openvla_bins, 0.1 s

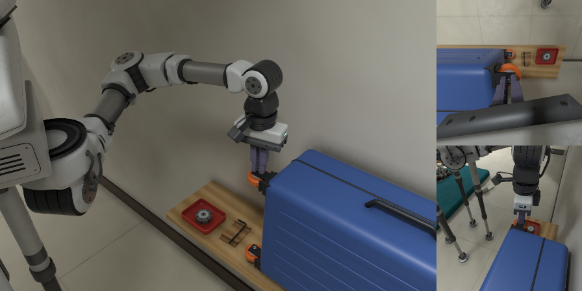R 97 50 866, 4 82 57, -87 -26 43, 8. Base. Camera 878, -2 -82 -57

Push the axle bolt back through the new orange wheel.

128 128 128 129 164 153 0 128 128 128
